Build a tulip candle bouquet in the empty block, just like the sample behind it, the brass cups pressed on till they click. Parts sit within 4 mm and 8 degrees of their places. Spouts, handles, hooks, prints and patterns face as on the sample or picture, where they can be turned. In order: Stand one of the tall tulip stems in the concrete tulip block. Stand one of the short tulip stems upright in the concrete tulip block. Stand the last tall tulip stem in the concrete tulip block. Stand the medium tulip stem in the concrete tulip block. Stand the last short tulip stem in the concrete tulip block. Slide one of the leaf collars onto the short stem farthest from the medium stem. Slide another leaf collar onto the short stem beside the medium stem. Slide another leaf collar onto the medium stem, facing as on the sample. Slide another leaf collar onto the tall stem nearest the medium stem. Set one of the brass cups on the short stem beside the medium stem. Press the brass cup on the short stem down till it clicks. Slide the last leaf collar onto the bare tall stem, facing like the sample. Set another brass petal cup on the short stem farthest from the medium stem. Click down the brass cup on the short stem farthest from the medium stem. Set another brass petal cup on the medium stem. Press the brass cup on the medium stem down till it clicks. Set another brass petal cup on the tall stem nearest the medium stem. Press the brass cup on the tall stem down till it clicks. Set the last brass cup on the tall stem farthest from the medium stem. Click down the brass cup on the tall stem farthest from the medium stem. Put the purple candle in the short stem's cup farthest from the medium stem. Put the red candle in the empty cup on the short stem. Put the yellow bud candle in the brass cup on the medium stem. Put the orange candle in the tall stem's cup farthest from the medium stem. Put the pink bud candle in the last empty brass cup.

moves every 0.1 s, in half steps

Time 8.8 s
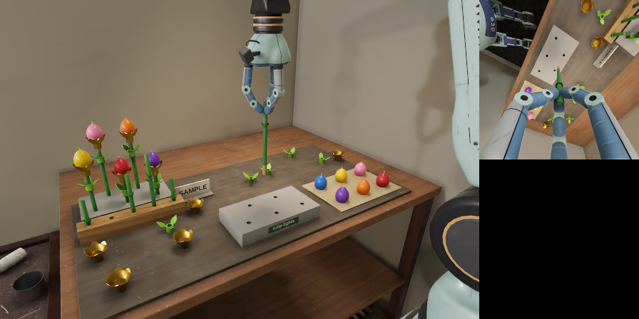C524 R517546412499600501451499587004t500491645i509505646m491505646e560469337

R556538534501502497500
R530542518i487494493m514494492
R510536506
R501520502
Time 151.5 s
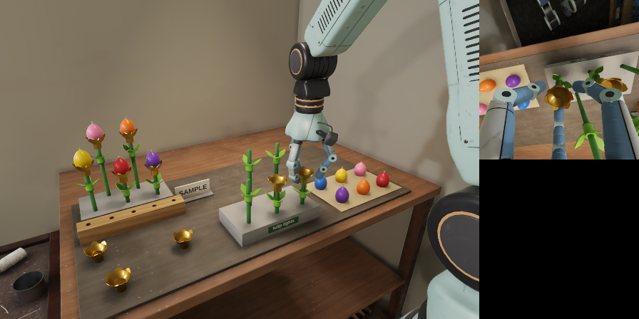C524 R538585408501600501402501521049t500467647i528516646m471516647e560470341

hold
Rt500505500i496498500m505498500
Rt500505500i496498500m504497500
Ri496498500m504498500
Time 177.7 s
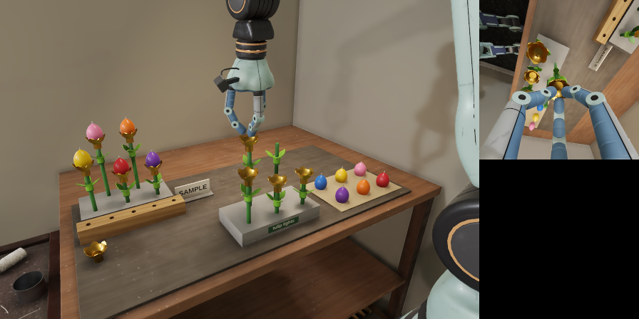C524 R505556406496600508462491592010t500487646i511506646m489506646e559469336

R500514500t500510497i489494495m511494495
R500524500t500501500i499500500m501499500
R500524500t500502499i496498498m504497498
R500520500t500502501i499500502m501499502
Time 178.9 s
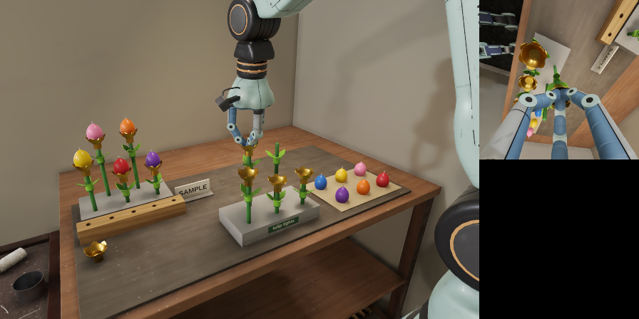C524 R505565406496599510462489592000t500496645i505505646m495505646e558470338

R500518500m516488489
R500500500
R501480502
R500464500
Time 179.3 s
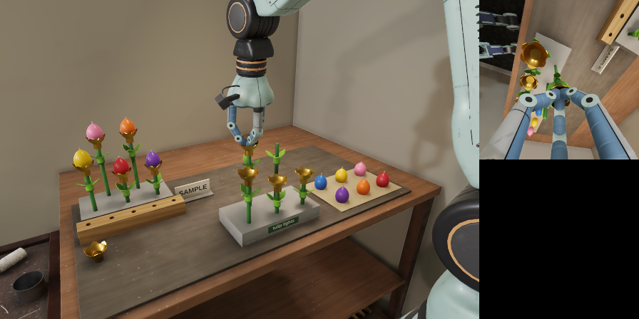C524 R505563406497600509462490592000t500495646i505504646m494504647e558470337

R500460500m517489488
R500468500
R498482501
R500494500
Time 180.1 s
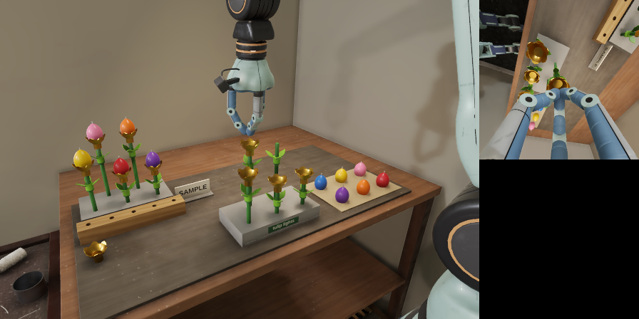C524 R505556406497600509462490592000t500494647i506504647m494504647e559469336

R477472492t500483500i513507500m488507500
R452484478497504499500t500474500i522513500m478513500
R427506468497506499500t500476501i521513501m478513501
R413524464497506499500t500486500m485508500
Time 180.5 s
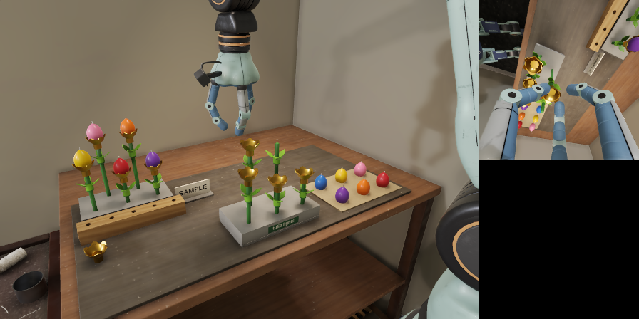C524 R495553402497600508464492593038t500471647i522514647m478514647e556470338

R412536461498506501500i506503500
R412540461496508502500t500499500m498501500
R414540462496508502500t500501500
R412542462496508502500t500501500
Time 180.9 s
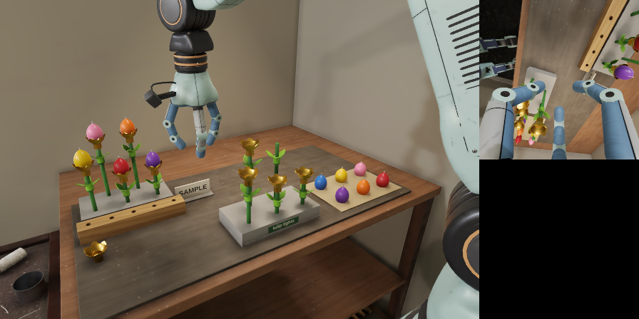C524 R476562393498600506470494595050t500467647i528517647m471517647e546474342

R412542461498508501500
R412542461497510499500
R412540462496510502500
R412542462496508502500
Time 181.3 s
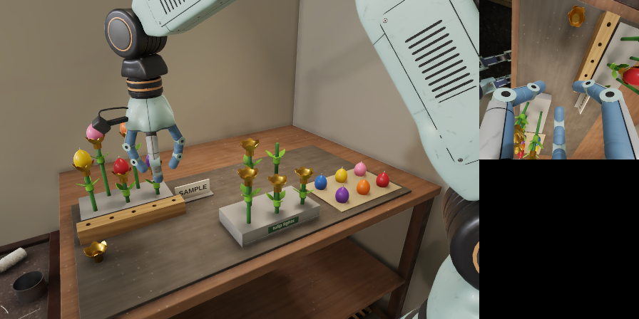C524 R456571385499600504477496597050t500467646i528517647m471517647e531482346

R414544462498508501500
R417548462498508501500
R418552464496506502500
R421558467496504502500
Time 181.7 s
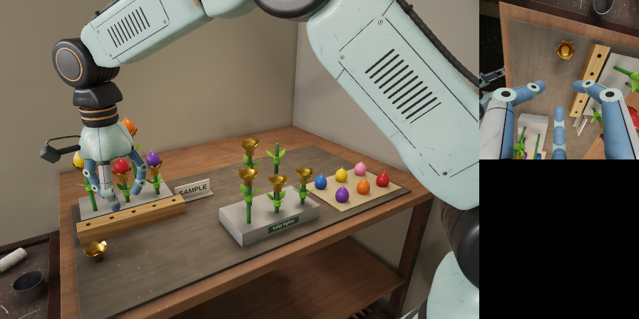C524 R438581377499600502482498598050t500467646i528517647m471517647e516493347

R431566471498504501500
R449570477498504501500
R467568485498502501500
R486554494498500501500
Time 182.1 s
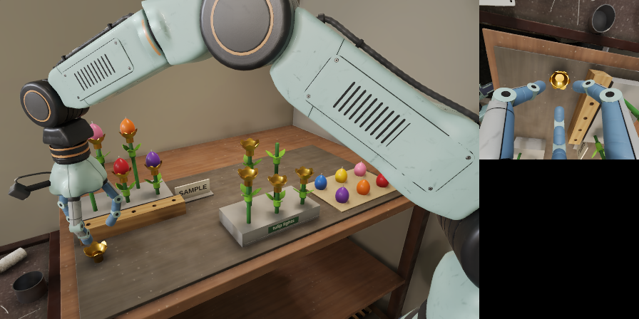C524 R426596371500600501485499599050t500467646i528517647m471517647e505506347

R497536499
R503518501
R501506502
hold
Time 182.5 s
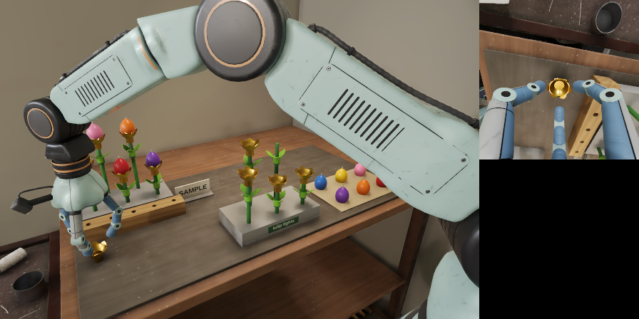C524 R426601371499600500485500599050t500467646i528517647m471517647e504508347

R500500500
R500500500
R500510500500506500500
R500522500500512500500
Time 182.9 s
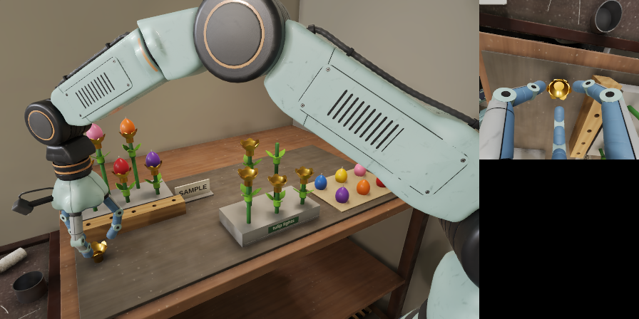C524 R426602371499600500488500599050t500467646i528517647m471517647e503508347

R500528500500514500500
R500526500500512500500
R500516500500508500500
R500508500t500505500i496497500m504497500
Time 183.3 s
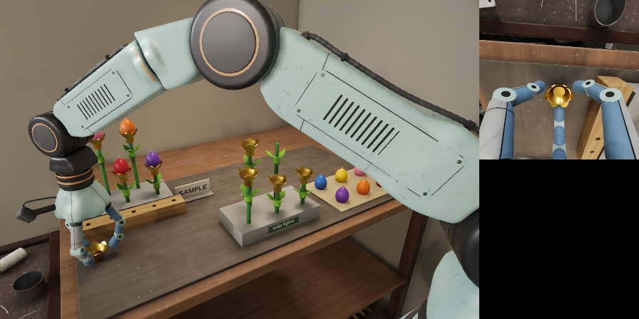C524 R426607371500600500495500600050t500467646i528517647m471517647e502510348

R500504500
R500504500t500505500i496497500m505497500
Rt500505500i496498500m505497500
Rt500501500i499500500m501499500
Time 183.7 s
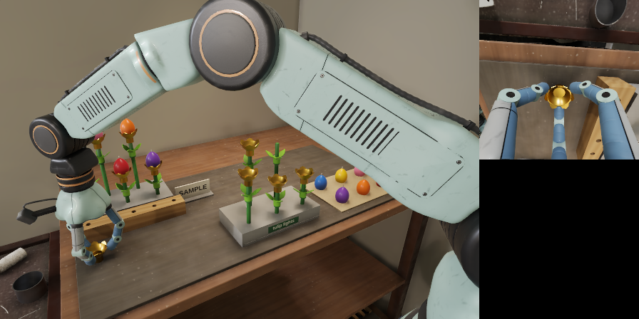C524 R426608371500600500495500600037t500474647i523513647m477513647e502510348

Rt500504499i494497498m505497498
Rt500507497i490494496m509495496
R500496500t500509497i488493495m512493495
R503476501i490494496
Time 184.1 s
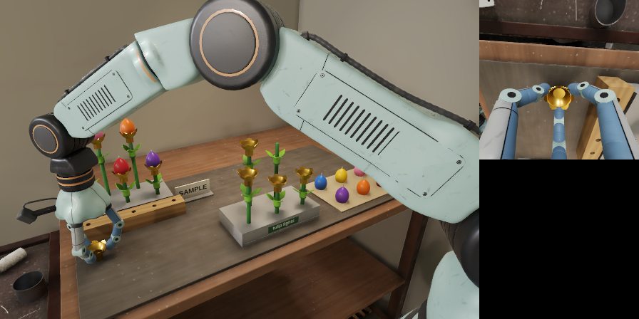C524 R426607371500600500495500600032t500476646i521512645m479512646e502510348

R507454505
R522434511500498500500
R539422518500496500500m509495496
R556420525499494498500
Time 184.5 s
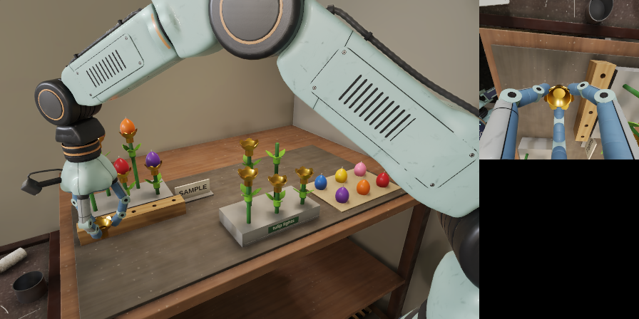C524 R432592374499600500493500600032t500476646i521512645m479512646e508502348

R569422532499494498500
R575430535500492500500
R579438535500490500500
R580444537501488497500
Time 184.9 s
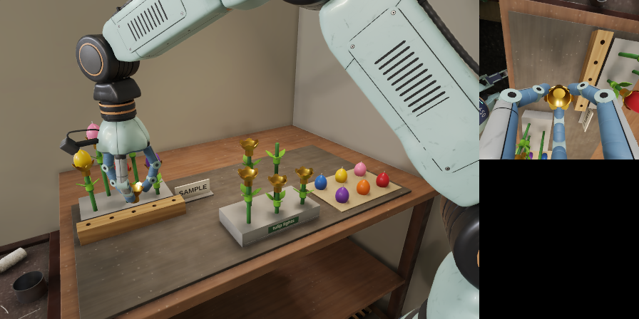C524 R446579381498600500487500599032t500476646i521512645m479512646e522488348

R584446539501488497500
R587448540499488498500
R587450540499486498500
R588452542501484497500
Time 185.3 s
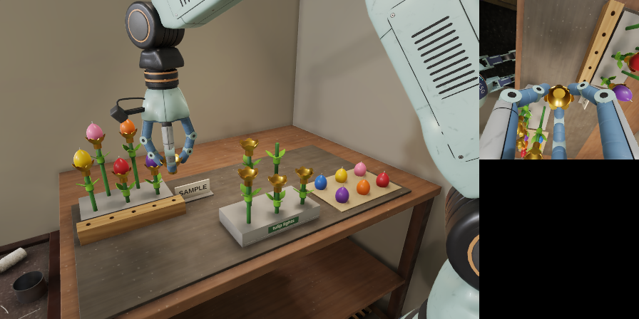C524 R468566391499600500476500597032t500476646i521512645m479512646e537479346

R588456542501486497500
R588456542499486498500
R588456542500486500500i491496497m509494497
R589456541502486499500
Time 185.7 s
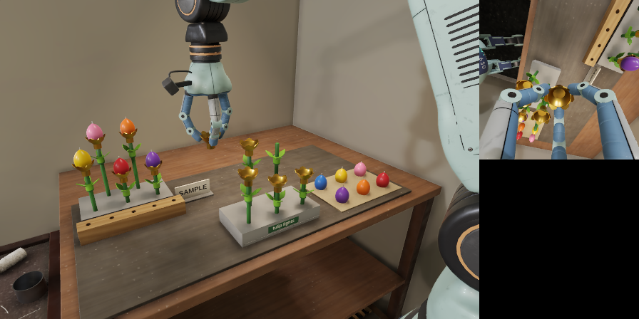C524 R487556400499600500466499594032t500476646i521512646m479512646e549473343

R587456540501486497500
R588458542499486498500
R590462543499488498500
R593470544501488497500
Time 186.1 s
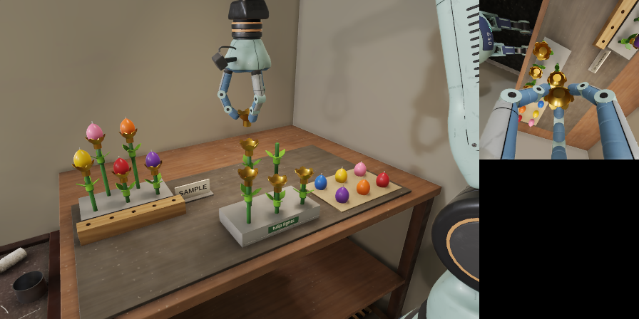C524 R507547409499600500456500590032t500476646i520512646m479512646e557470340

R592484542501490497500
R575512535501492497500
R552536527
R528542515502498499500
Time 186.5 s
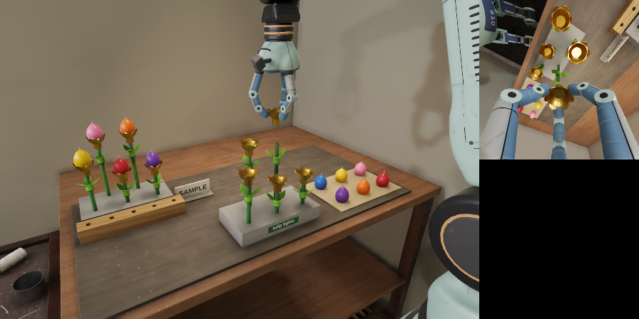C524 R521550415500600500452500588032t500476646i520512646m479512646e560470339

R509536504
R500520500
hold
R500502500
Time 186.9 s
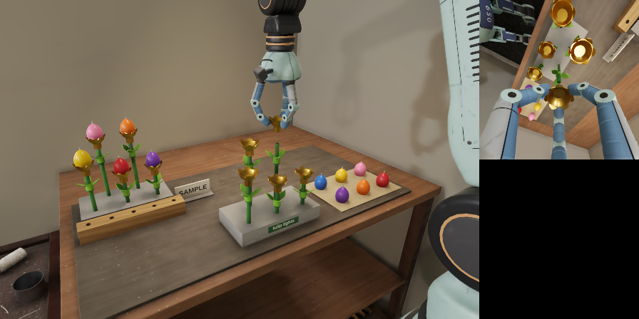C524 R522555416500600501451499587032t500476646i520512646m479512646e559470340

hold
R500502500
R500512500
R500526500
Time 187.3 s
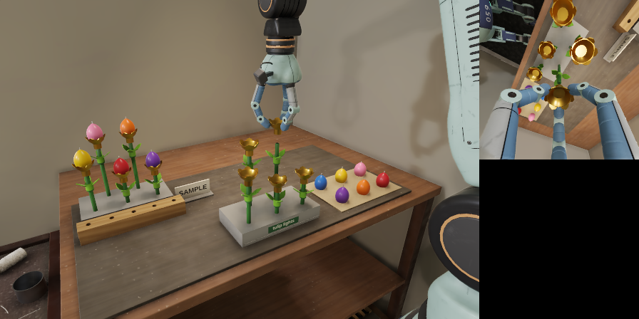C524 R522557416500600501451499587032t500476646i520512646m479512646e559470340

R500530500
R500526500
R500518500
R500510500i492494496
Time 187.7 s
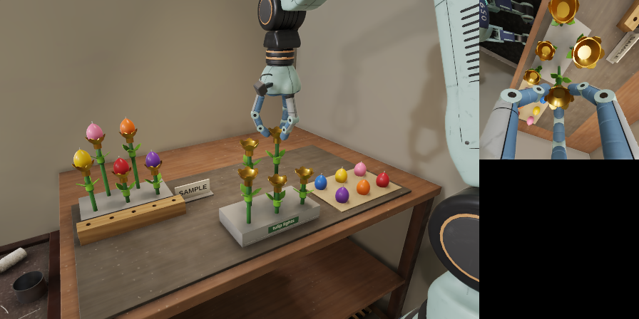C524 R522562416500600501451499587032t500476646i520512646m479512646e558470342

R500508500
R500508500
hold
hold
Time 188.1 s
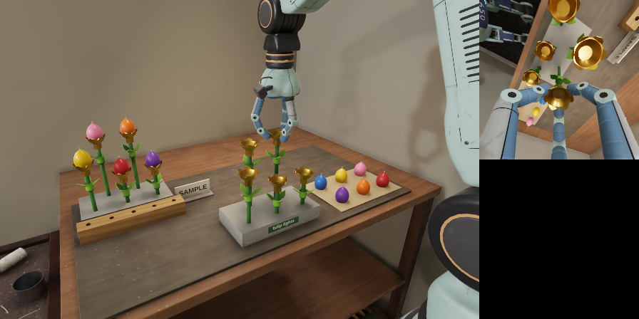C524 R522563416500600501451499587031t500476646i520511645m479512646e558471342

Ri492496497
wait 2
R500498500
Rt500506498i494497498m507495497
R500498500t500502499i498499499m502498499
Rt500499500i501500500m499501500
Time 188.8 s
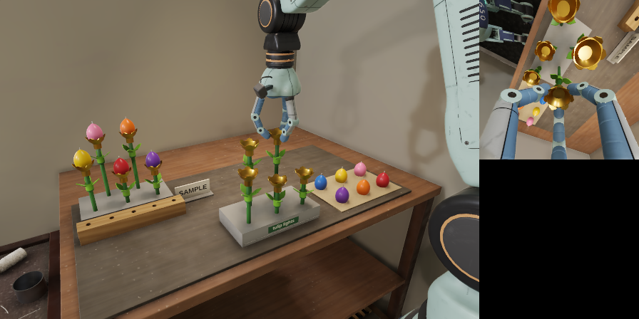C524 R522563416500600501451499587033t500475646i521511645m478512646e558471342

Rt500498500i502501500m499501500
Rt500499500i501500500
Rt500498500i502501500m498501500
Rt500493500i506504500m493504500
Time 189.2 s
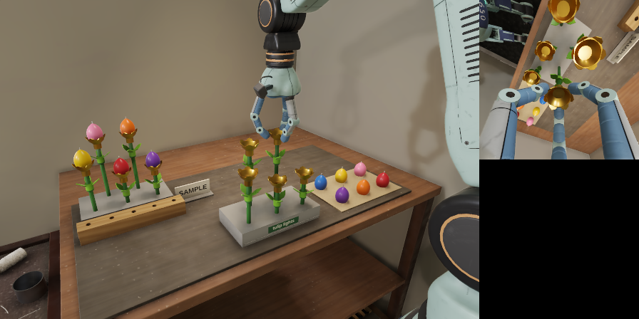C524 R522563416500600501451499587037t500473646i523512646m477513646e558471342

Rt500492500i507505501
hold
Rm497502500
R500498500i502501500
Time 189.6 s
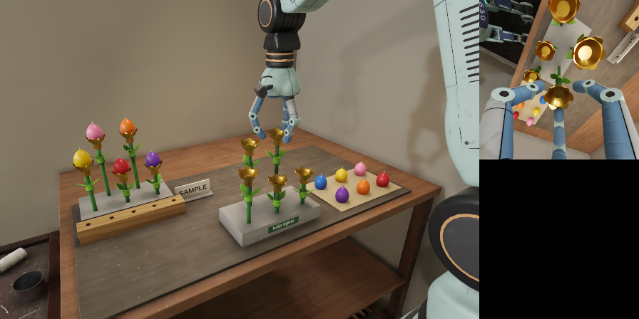C524 R522563416500600501451499587051t500466646i529516646m471517646e558471342

R500486500
R500474500
R500470500497500499500
R500472500
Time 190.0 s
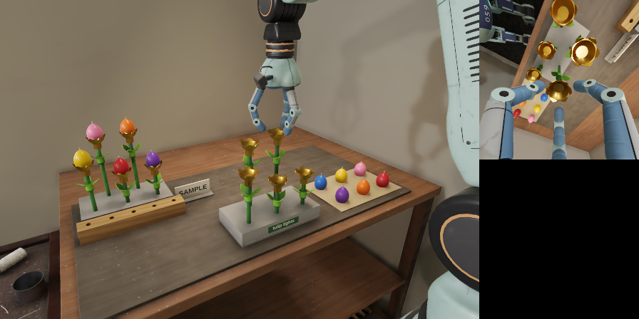C524 R522558416500600500451500587053t500466646i530517646m470517646e559470341

R501484502500500500500
hold
hold
hold
R501498497507500505500t500511500i490495500m510494500
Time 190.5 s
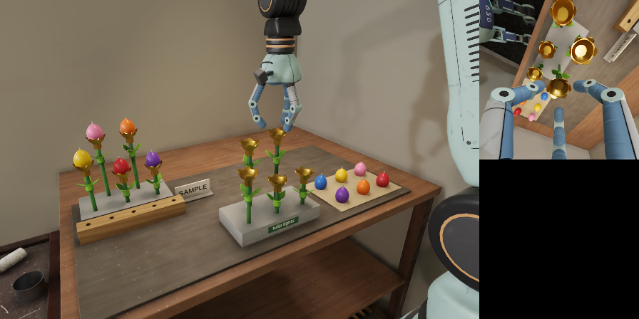C524 R522556416500600500451500587053t500466646i530517646m470517646e559470341

R503498494515500508500
R503498494513500507500t500511500i490494500m510494500
Rt500511500i490494500m511494500
R499504503t500511500i490494500m511494500
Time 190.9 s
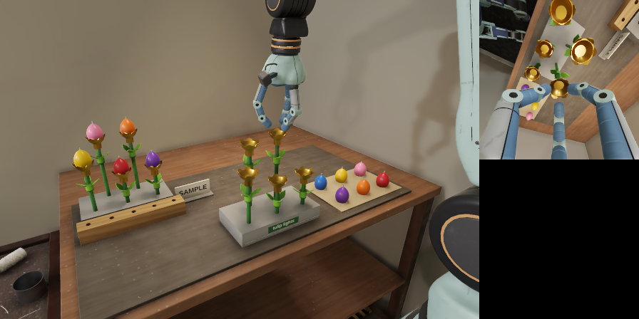C524 R523556415496600508452491587028t500479646i519511646m481511647e562469336

Rt500511500i490494500m510494500
R500502500t500503499i495497498m505497498
R499504498t500503501i496498500m504498500
R500514500t500503499i496497498m505497498
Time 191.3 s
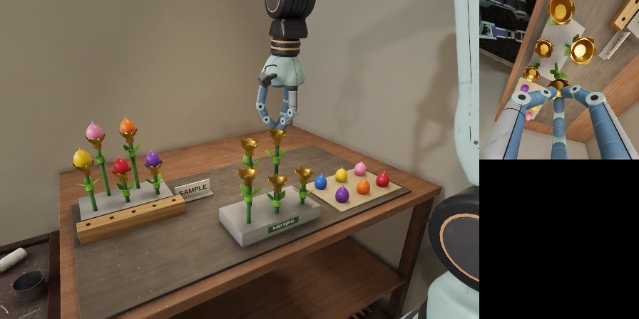C524 R523556415496600508452491587009t500487646i510506646m490506646e561469336

R500524500t500508497i491495496m510494495
R500524500t500505500i497498500m504498500
R500520500
R500520500i499499501m502499501
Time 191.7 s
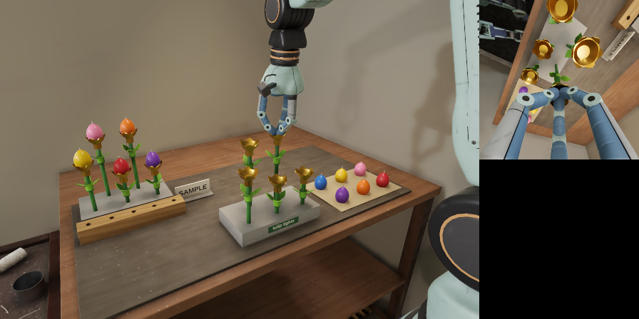C524 R523561415496600508452491587001t500492647i508504646m493504646e561469337

R500522500t500504500i496498500m503498500
R500526500
R500528500t500504498i496498498m505497497
R500532500t500509495i489493493m512492492
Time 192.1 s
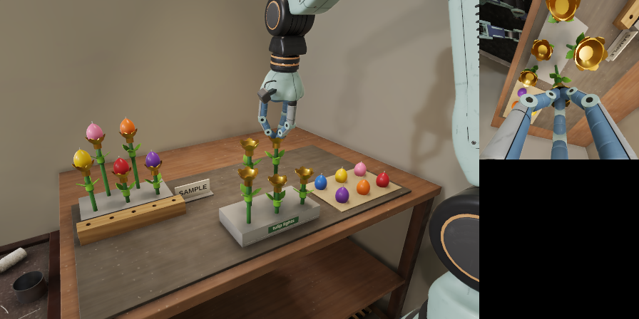C524 R523564415495600508452491587000t500494647i506505647m495505647e560469338

R500534500t500514492i484490488m517489488
R502534499i483489489m517488488
hold
R500516500
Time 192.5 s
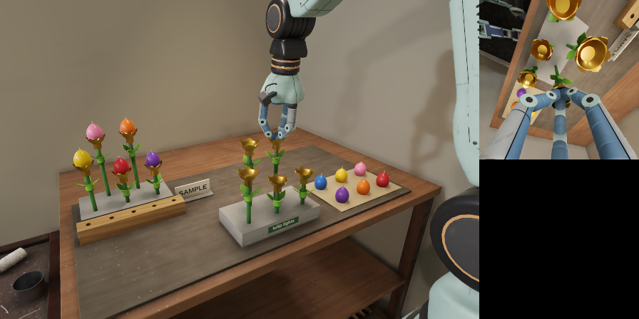C524 R523565415495599509452490587000t500496646i506505646m495505646e560469338

R500498500
R498480501
R500464500
R500460500
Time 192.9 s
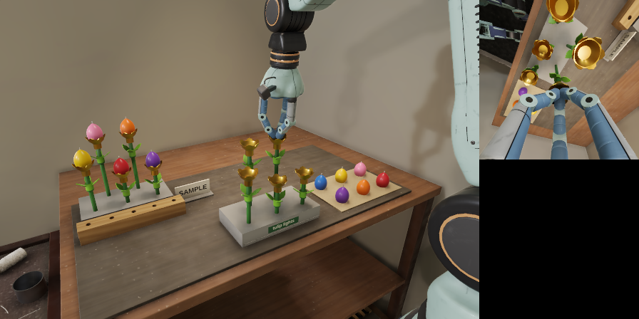C524 R523561415496600508452491587000t500495647i506504647m495504647e561469337

R500468500
R501482502
hold
R500500500
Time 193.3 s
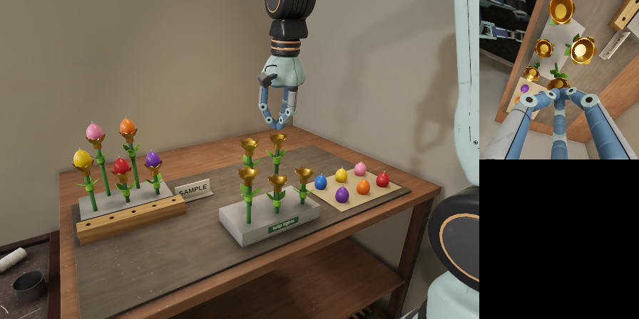C524 R523556415496600508452491587000t500495647i506504647m495504647e561469336

Rt500511494i487492491m514491491
Rt500504498i495497497m506496497
Rt500503498i496498497m505497497
R505490502t500499499i499500498m501499498
